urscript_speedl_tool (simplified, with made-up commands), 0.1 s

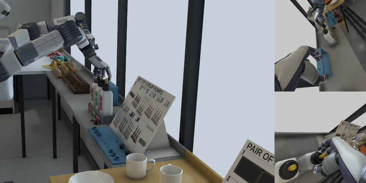R -176 457 1972, 0 100 0, 91 0 -41, 53, tips 15 13 124, 24 80 125, 6 81 125, -10 40 66, -22 39 59. L -314 356 2339, 0 100 0, -58 0 82, 52, tips 15 -13 124, 23 -81 126, 6 -81 125, -10 -40 66, -21 -39 59. Base. Camera 659, 1 25 97, 100 -4 0

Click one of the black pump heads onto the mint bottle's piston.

right: speedl(in_tool([-0.014, 0.008, -0.123, 0.00, 0.00, -0.05]), a=5)
right: rq_move(117)
right: set_thumb([0.000, 0.000, 0.000])
right: set_index([0.000, 0.000, 0.000])
right: set_middle([0.000, 0.000, 0.000])
right: set_ring([0.000, 0.000, 0.000])
right: set_little([0.000, 0.000, 0.000])
left: speedl(in_tool([0.000, 0.000, 0.000, 0.00, 0.00, 0.00]), a=5)
left: rq_move(116)
left: set_thumb([0.000, 0.000, 0.000])
left: set_index([0.000, 0.000, 0.000])
left: set_middle([0.000, 0.000, 0.000])
left: set_ring([0.000, 0.000, 0.000])
left: set_little([0.000, 0.000, 0.000])
set_base([0.000, 0.000, 0.00])
